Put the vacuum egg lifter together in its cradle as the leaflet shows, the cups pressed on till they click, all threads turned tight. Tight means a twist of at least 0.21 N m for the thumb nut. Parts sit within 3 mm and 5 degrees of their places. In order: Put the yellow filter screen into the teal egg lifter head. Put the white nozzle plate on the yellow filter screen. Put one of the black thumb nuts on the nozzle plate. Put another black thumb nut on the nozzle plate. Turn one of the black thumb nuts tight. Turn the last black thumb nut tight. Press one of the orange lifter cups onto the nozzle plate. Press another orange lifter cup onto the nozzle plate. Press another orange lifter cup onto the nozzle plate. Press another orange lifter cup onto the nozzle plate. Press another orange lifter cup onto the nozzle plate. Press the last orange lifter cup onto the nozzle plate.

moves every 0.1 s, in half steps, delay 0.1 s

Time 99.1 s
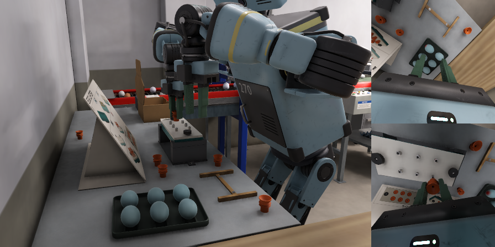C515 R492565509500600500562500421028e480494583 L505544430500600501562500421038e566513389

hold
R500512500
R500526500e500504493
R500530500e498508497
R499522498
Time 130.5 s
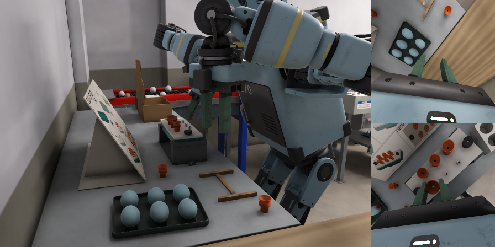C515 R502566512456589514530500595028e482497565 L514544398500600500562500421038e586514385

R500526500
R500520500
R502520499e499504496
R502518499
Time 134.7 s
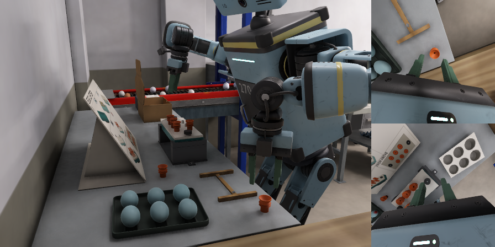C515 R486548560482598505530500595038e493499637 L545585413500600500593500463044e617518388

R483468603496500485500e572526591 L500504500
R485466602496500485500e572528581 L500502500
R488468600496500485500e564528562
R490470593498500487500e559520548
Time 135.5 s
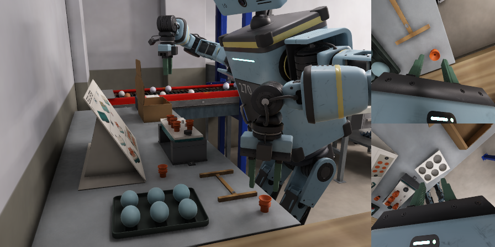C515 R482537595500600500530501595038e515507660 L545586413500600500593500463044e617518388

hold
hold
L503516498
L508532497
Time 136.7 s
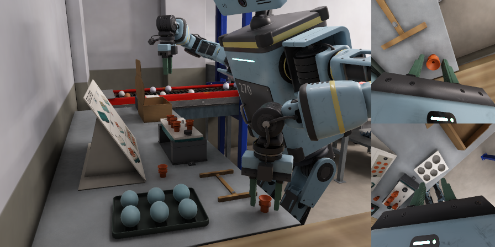C515 R482536596500600500530500595038e515507660 L546598412500600500593500463044e615519388

hold
L500498500500500500460
L500500500500500500460
L500500500500500500461
hold
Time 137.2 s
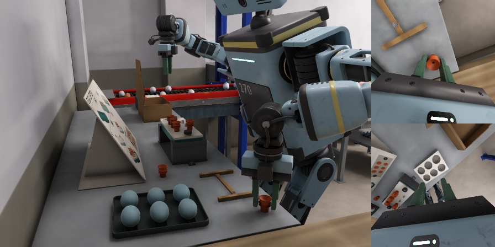C515 R482536596500600500530500595038e515507660 L546598412500600500593500463029e615519388

hold
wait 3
L500476500
L498452504500498500500
L484442522500492500500
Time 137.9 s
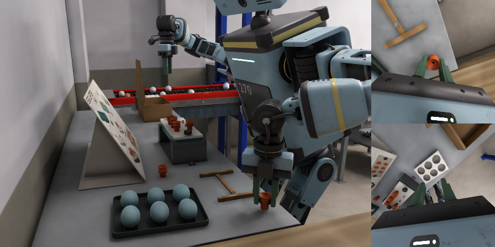C515 R482536596500600500530500595038e515507660 L545593413500600500593500463028e616518388

L471444545500482500500
L457448565500476500500
L452456579499472498500
L450460586500472500500e389510489
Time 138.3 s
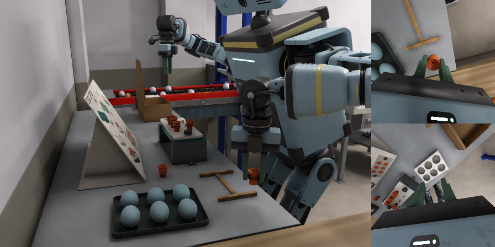C515 R482536596500600500530500595038e515507660 L539583423499600500597501476028e609520386

L450462586500472500500e384504495
L451462587500470500500e378502505
L453466591502470499500e375502514
L453468591502470499500e374496526
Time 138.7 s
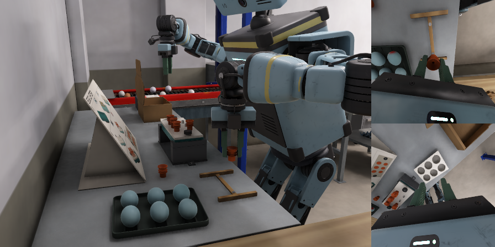C515 R482536596500600500530500595038e515507660 L528575442499600500600501498028e583522385

L455468592500470500500e375490537
L456466594500470500500
L459468594501470502500
L460474593501470502500
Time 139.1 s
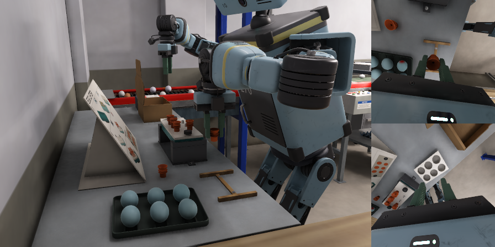C515 R482536596500600500530500595038e515507660 L518567463500600500598500519028e556520393

L460472596500470500500
L461474597500470500500e406476579
L462476599500470500500e416474584
L463478601501470502500e425478587
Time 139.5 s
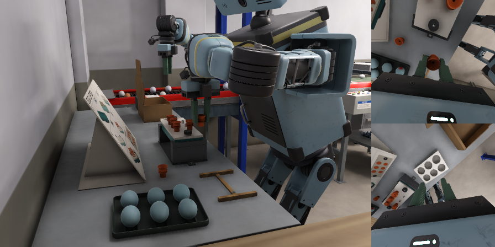C515 R482536596500600500530500595038e515507660 L510562483500600499591500541028e535516408

L466480601501472502500e433482591
L469484601501472502500e442482592
L469488601500470500500e450482596
L470492603500470500500
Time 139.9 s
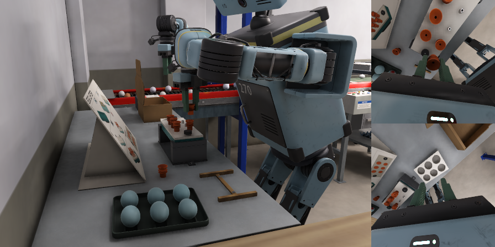C515 R482536596500600500530500595038e515507660 L502557508500600499579500562028e517511433

L471498605501472502500
L476510601501472502500
L482520592501474502500
L490530563501482502500
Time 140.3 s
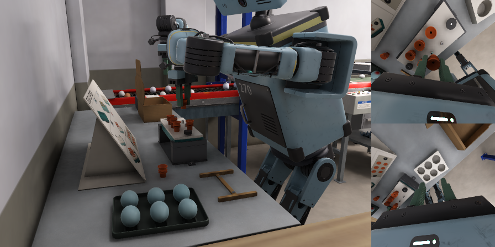C515 R482536596500600500530500595038e515507660 L497559530500600499564500577028e510510454

L494536532501488502500
L497528512
L498514501
L500504500
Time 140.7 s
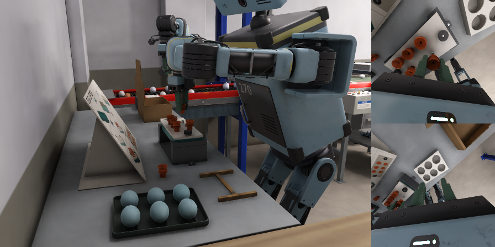C515 R482536596500600500530500595038e515507660 L496564534500600500560500580028e510513459

hold
hold
hold
L502516496
L504530495e501508494
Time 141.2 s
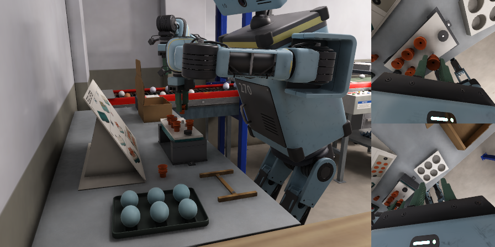C515 R482536596500600500530500595038e515507660 L496565534500600500560500580028e510514459

L503532498
L502524499
L500520500
L500518500
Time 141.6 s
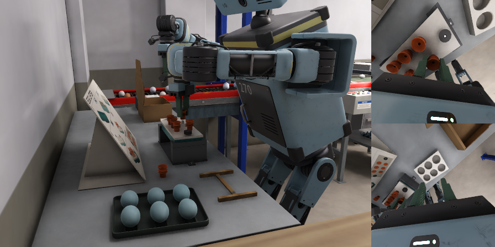C515 R482536596500600500530500595038e515507660 L496571534500600500560500580028e510516458

L500518500
L500516500
L500510500
hold
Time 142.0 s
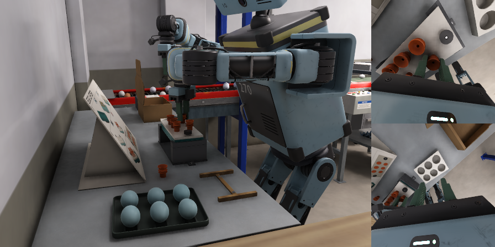C515 R482536596500600500530500595038e515507660 L496574534499600500560501580028e510518458

hold
L500514500
L500522500
L500530500
L500536500
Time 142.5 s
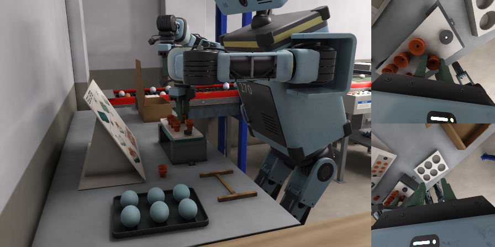C515 R482536596500600500530500595038e515507660 L496574534499600500560501580028e510518458

L502538499
L502536499
L502520499
L502504499
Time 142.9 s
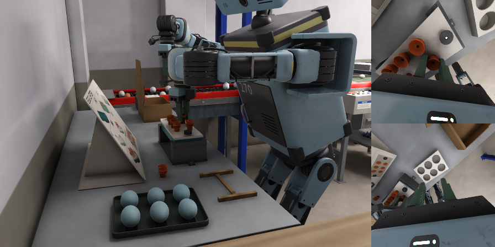C515 R482537596500600500530500595038e515507660 L496574534499600500560501580028e510518458

L502498499
L502496499
hold
L500494500
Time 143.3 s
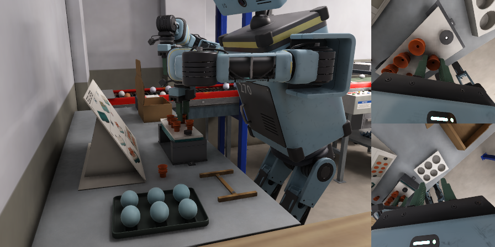C515 R482536596500600500530500595038e515507660 L496574534499600500560500580028e510518458

hold
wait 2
L500496500500500500510
hold
hold
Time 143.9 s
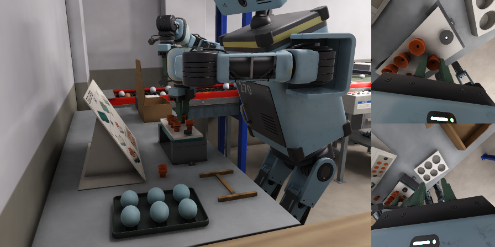C515 R482536596500600500530500595038e515507660 L496574533500600500560500580028e510518457

hold
hold
hold
L502500499
hold
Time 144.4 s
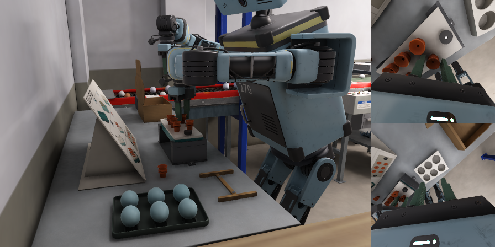C515 R482536596500600500530500595038e515507660 L496574533500600500560500580038e510518458

hold
hold
L500476500
L499450496
L494436479500498500500
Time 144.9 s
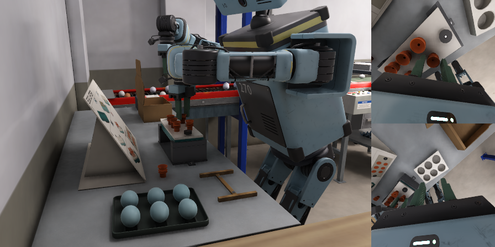C515 R482536596500600500530500595038e515507660 L496570533500600500560500580038e510517457

L490440457500494500506e508462464
L483454428500492500500
L477470404499490498500
L477488394499490498500
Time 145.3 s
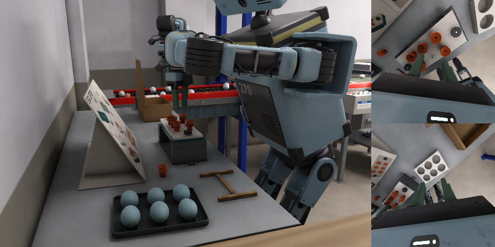C515 R482536596500600500530500595038e515507660 L493558519500600500555500583044e513510445

L476502393500490500500
L476514395500490500500
L476524395500490500500e539512423
L475534398500490500500
